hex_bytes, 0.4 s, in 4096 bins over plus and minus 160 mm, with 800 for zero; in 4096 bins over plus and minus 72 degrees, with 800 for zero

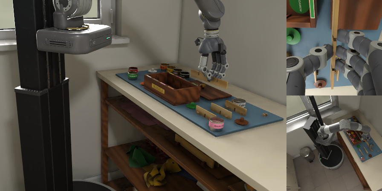R 315 381 1365, 12 99 3, 87 -12 48, 0, tips 0 -12 175, 30 10 177, 0 10 177, -30 10 178. Base. Camera 516, 1 33 94, 100 -4 0

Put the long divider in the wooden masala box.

C4C4D178C7FE7E37FEFFC800800800800800800800800800800800800800800800
